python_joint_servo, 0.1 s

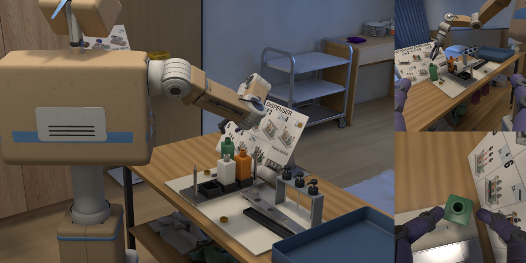R joints 31 51 -9 74 -71 -23 144, 503 -468 1010, 54 20 -82, 34 -94 0, 41, tips 0 -29 146, 0 29 146. L joints 44 49 -45 85 -63 53 114, 364 152 1161, -13 -99 -7, -99 14 -7, 126, tips 0 75 146, 0 -74 147. Torso joints 651. Base. Camera -1429 -369 1784, 93 2 -37, 2 -100 0
right.servo_j([0.534, 0.894, -0.149, 1.291, -1.231, -0.403, 2.513])
right.gripper.move(0.041)
right.move_thumb(0.000, -0.029, 0.146)
right.move_index(0.000, 0.029, 0.146)
left.servo_j([0.776, 0.848, -0.784, 1.490, -1.104, 0.918, 1.983])
left.gripper.move(0.126)
left.move_thumb(0.000, 0.075, 0.146)
left.move_index(0.000, -0.074, 0.147)
torso.move(0.651)
base.move(0.000, 0.000, 0.000)

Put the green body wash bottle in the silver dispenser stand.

right.servo_j([0.527, 0.873, -0.164, 1.261, -1.190, -0.405, 2.475])
